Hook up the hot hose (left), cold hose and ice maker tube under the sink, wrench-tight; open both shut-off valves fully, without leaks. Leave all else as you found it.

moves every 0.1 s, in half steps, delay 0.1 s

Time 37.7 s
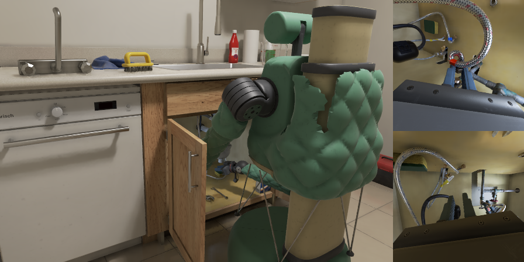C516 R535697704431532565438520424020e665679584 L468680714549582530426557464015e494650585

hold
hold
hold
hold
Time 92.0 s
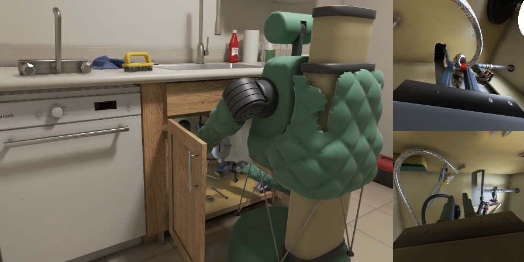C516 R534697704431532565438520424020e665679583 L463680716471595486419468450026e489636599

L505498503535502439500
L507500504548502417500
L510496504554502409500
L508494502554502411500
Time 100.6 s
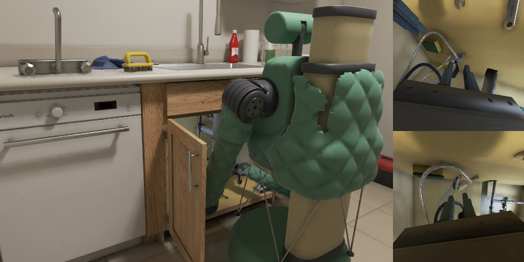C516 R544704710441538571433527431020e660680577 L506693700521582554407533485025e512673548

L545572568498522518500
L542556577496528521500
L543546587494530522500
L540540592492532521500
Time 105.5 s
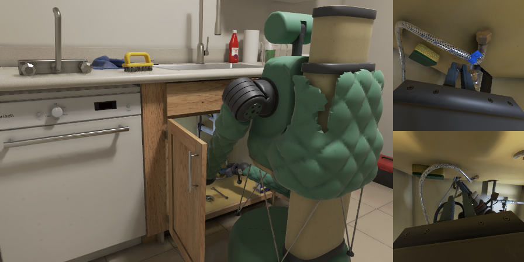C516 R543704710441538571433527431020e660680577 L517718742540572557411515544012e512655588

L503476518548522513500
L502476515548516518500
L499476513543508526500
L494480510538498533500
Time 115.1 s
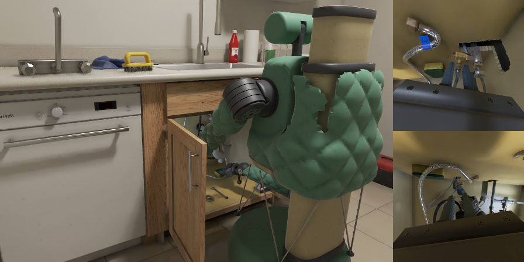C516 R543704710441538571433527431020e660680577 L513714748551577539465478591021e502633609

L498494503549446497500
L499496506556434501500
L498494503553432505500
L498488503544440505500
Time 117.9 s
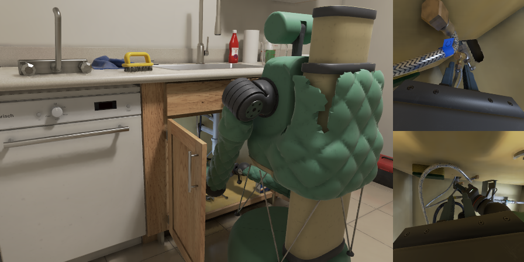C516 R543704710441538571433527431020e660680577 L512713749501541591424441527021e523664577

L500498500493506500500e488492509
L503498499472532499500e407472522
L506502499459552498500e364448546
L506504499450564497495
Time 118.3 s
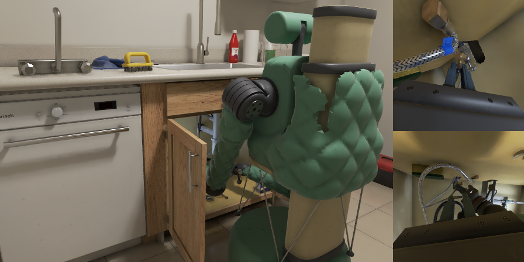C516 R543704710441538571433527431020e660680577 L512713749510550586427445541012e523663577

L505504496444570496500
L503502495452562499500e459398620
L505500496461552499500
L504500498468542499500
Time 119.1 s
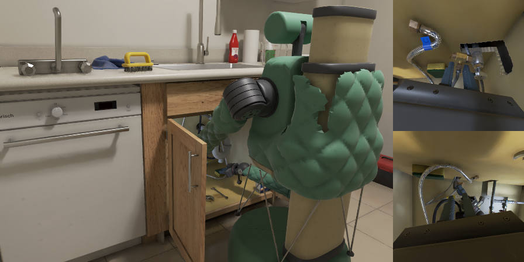C516 R543704710441538571433527431020e660680577 L514714748553579529472484595021e505628614

L499494502533466497500
L499494502541456495500
L500494504550444498500
L495494504556434501500
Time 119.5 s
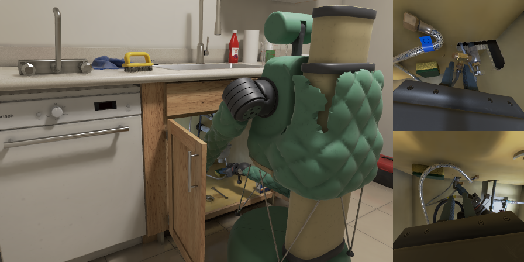C516 R543704710441538571433527431020e660680577 L513714748543568560448464578022e503645597

L495492501551434505500e576578413
L499490502541440506500e609560445
L500488504534448506486
L502496501523462505500
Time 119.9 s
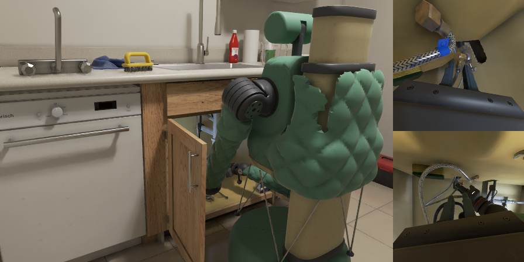C516 R543704710441538571433527431020e660680577 L512713749508545589426443535022e518662578

L501500498
L500498500491510499500
L503500499469538497500e378470524
L504502498454556498495
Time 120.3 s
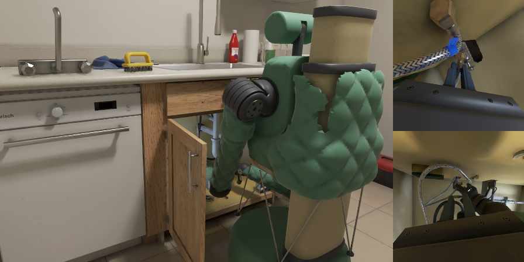C516 R543704710441538571433527431020e660680577 L512713749503544590424442530012e529665577

L505504496445566497500e372414586
L503504495444570499500
L503502495452560499500
L503502495463548499500
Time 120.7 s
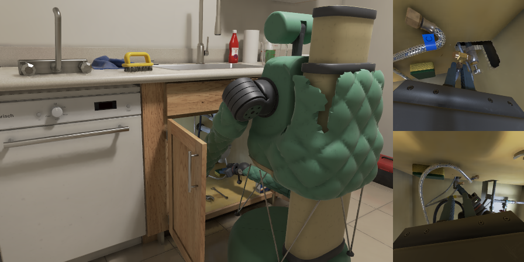C516 R543704710441538571433527431020e660680577 L513713748541572557450466579013e503649591

L502502497468542499500
L502500497477532500500
L502498497488516500500
hold
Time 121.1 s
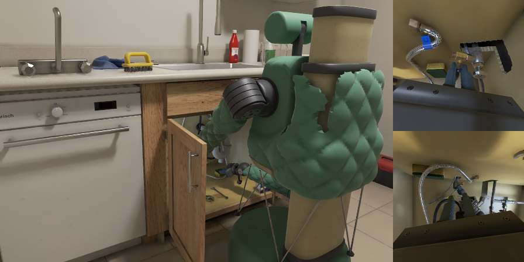C516 R543704710441538571433527431020e660680577 L514714748553580529472484595012e504629613

hold
hold
hold
L499498497500500500510
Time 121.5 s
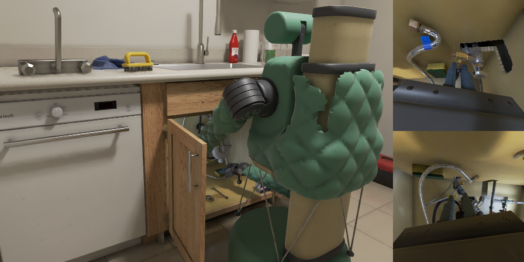C516 R543704710441538571433527431020e660680577 L514714748553580529472484595012e504628614

L500498500503496499509
L499498502518482497500
L501494503533468492500e481586409
L498494499541458490500
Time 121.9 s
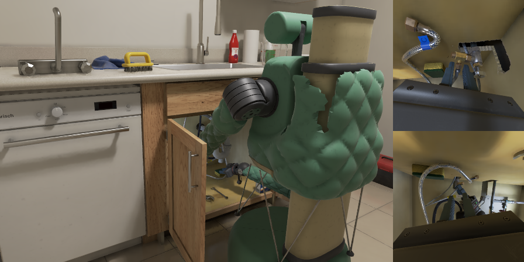C516 R543704710441538571433527431020e660680577 L513714748551576539464477591021e503633610

L498492503549448497500
L495494504556436501500
L496492502552434503500
L499490502539442505500
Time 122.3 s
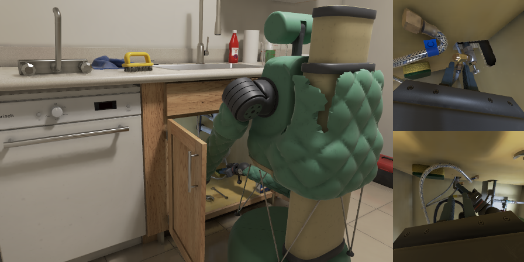C516 R543704710441538571433527431020e660680577 L513714749528555579434451558021e505654586

L501490503531450507500
L499494502524456507486
L500498500514472504500e594514499
L500498500502494501500
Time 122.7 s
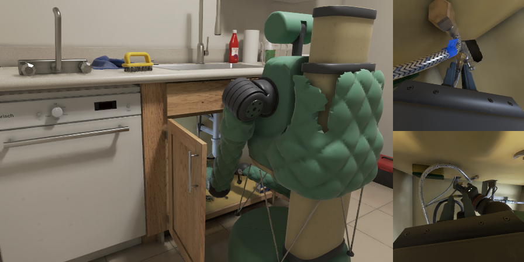C516 R543704710441538571433527431020e660680577 L512713749498539592423440523013e529665577

L502498501479524499500e421482515
L503500499460548497500e362454538
L504504498448564496495
L505504496444570499500e392402603
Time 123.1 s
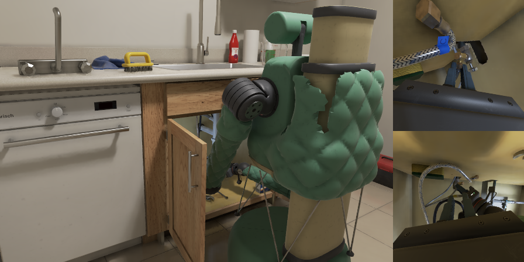C516 R543704710441538571433527431020e660680577 L513713749518555582430449549013e517662579

L503504495449564499500
L505502496459554498500
L504502498466544498500
L502500497471538498510
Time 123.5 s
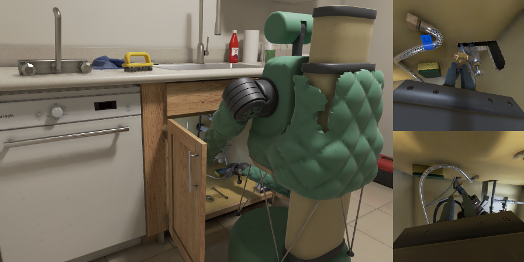C516 R543704710441538571433527431020e660680577 L513714748547576545459474587012e502642599

L502498497481524500509
L501490498496508500500
L498494499515486498500
L499494502532470494500e479584412
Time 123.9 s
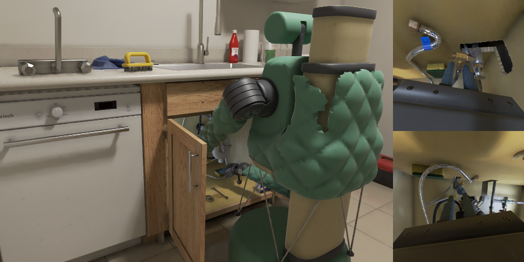C516 R543704710441538571433527431020e660680577 L513714748553579531470483594022e504629614

L498496499540460492500
L500492504548448494500
L498496503556434501500
L496494502553432505500
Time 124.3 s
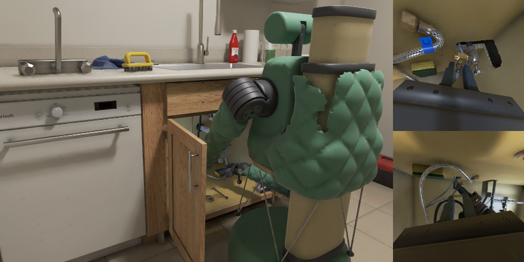C516 R544704710441538571433527431020e660680577 L513714749539563567443459571022e502648593

L498490503542442504500
L500488504532450505500
L499492502525454506486e644532487
L501496498516470505500e603516497
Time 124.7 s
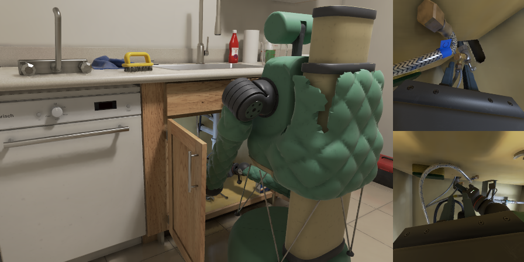C516 R543704710441538571433527431020e660680577 L512713749505542591424442531022e520663577

L501498498503492502500
L500500500481520500500e432484515
L503502499462546498500e366458535
L504504498448562496495
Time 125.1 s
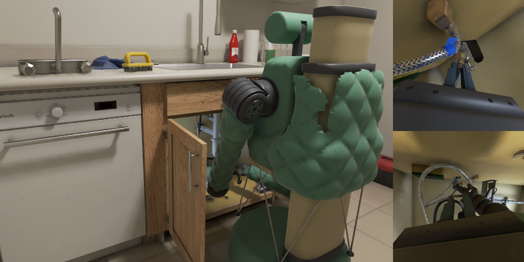C516 R543704710441538571433527431020e660680577 L512713749506546588426443535012e526664577

L504506498444568496500
L503504495447566498500
L503502495459554498500
L502502497467544501500
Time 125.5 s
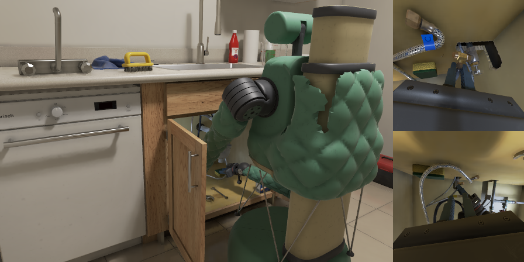C516 R544704710441538571433527431020e660680577 L513714748543573553452468582012e502647594

L502500497471538501510
L502498497481526500509
hold
L499496502514488497500
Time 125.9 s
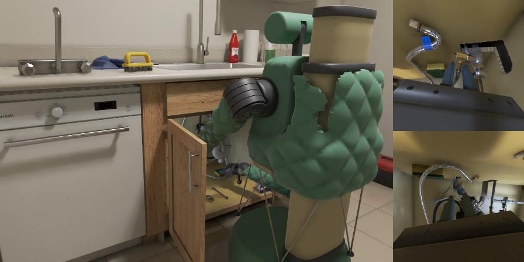C516 R543704710441538571433527431020e660680577 L513714747553580529472484595023e503629613

L501494503530470493500
L498498499540460492500e490602390
L500492504548448494500
L497494505556436501500
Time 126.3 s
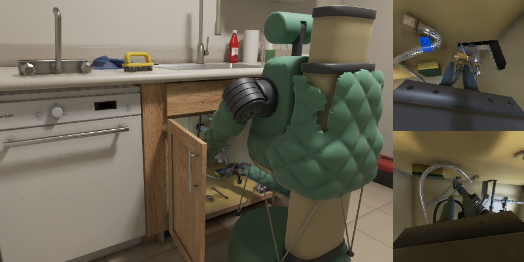C516 R543704710441538571433527431020e660680577 L513714748547569555452467582021e501642599

L496494502555432503500
L499490502544440505500
L499490502534448506500
L499492502526454507486e645534485
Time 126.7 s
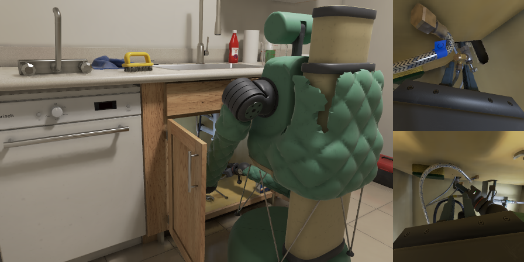C516 R543704710441538571433527431020e660680577 L512713749513546588427445540021e513660579

L501498498516470505500e605516496
L501498498503490502500
L500498500484518500500e443486512
L503500499463542499500
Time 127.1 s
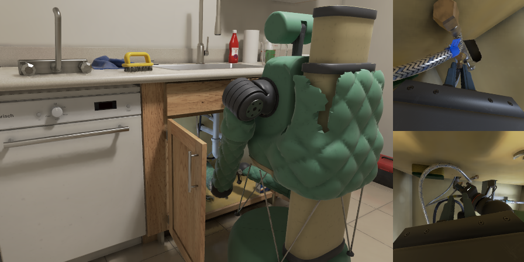C516 R543704710441538571433527431020e660680577 L512713749498540592423440524012e531665577

L504504498450560497495e350432561
L503506495445568497500
L503504495445568497500
L503502495456554499500
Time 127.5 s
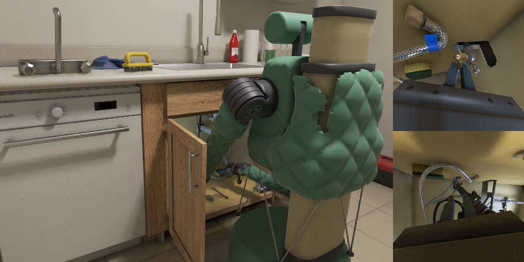C516 R543704710441538571433527431020e660680577 L513713748536568564444461573013e505653587

L503502495465544500500
L502500497471540498500
L500498496479530499500
hold
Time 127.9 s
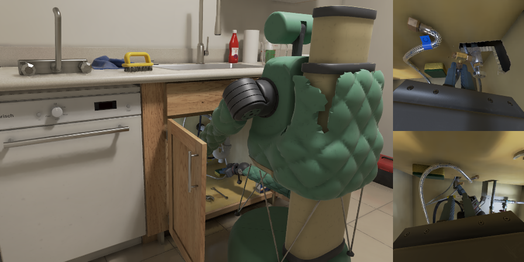C516 R543704710441538571433527431020e660680577 L514714748553579531470483594012e502633609

L499498497499502502500
hold
hold
hold
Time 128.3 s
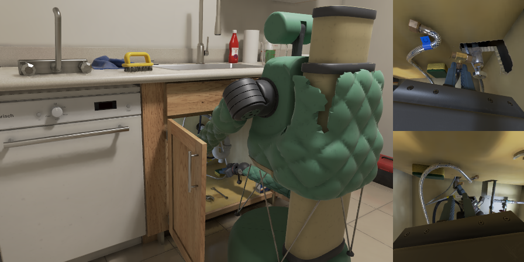C516 R543704710441538571433527431020e660680577 L514714748553580529472484595012e504628614

hold
hold
L499498497500500500510
L498498499504496500509
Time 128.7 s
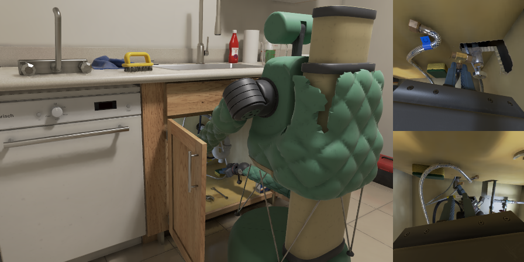C516 R543704710441538571433527431020e660680577 L514714748553580529472484595012e504628614

L497498501518482497500
L499496502532468494500e474580412
L500496500541458490500
L500492504551446496500
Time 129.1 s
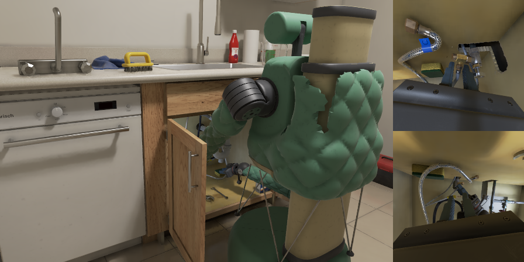C516 R543704710441538571433527431020e660680577 L513714748549573548458472586021e501638604

L498496503558432500500
L499492502553432505500
L498490503541442506500
L498488503531448507500
